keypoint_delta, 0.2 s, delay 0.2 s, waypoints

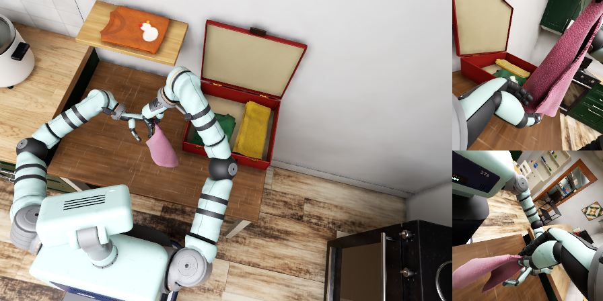R -124 858 445, -2 100 5, -96 -1 -29, 0, tips 12 32 105, 19 43 106, 4 39 104. L -183 1053 481, 38 44 -82, -88 -10 -46, 27, tips 12 -20 104, 18 -59 105, 4 -59 105. Base. Camera 2036, 11 92 38, 99 -12 0

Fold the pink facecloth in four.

R500500500t505535481i496476487m501491495 L505506480496498498504498502t500501500i500499500m500500500 B500500500
